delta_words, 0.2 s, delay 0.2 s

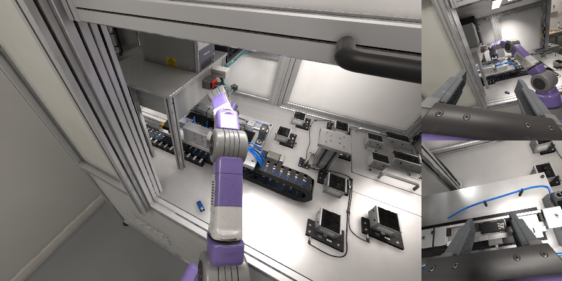R 100 563 783, 31 77 56, 88 0 -48, 66. L -341 311 -21, 49 7 87, 78 41 -47, 94. Camera 825, 0 70 72, 100 0 0

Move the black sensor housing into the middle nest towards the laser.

R up 38 near 25 tipaway 1
